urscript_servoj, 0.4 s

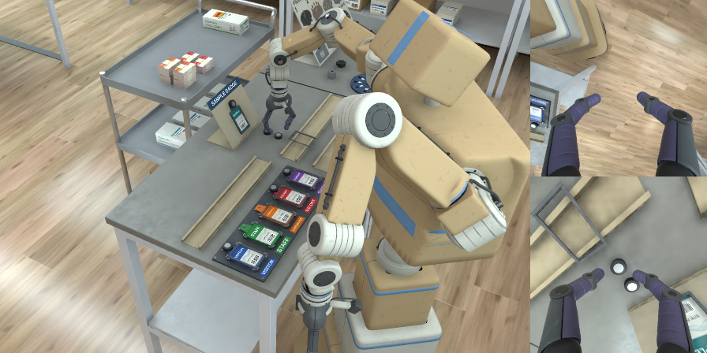R joints 81 82 -115 74 -57 8 71, 246 -635 41, 0 0 -100, 97 24 0, 42, tips 0 -30 146, 0 29 147. L joints 139 -17 146 126 36 19 73, 324 332 226, 0 0 -100, 22 98 0, 53, tips 0 35 146, 0 -35 147. Torso joints 620. Base. Camera 492 925 1204, -9 -74 -66, -99 13 0
servoj([1.4193, 1.4325, -2.0079, 1.2902, -0.9928, 0.1332, 1.2331]) # right
rq_move(171) # right
set_thumb([0.000, -0.030, 0.146]) # right
set_index([0.000, 0.029, 0.147]) # right
servoj([2.4197, -0.2979, 2.5448, 2.1933, 0.6305, 0.3348, 1.2738]) # left
rq_move(147) # left
set_thumb([0.000, 0.035, 0.146]) # left
set_index([0.000, -0.035, 0.147]) # left
set_torso([0.620])
set_base([0.000, 0.000, 0.0000])

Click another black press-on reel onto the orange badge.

servoj([1.3356, 1.3826, -2.0271, 1.2380, -0.8964, 0.1656, 1.2553]) # right
rq_move(170) # right
set_base([0.000, 0.000, -0.0004])
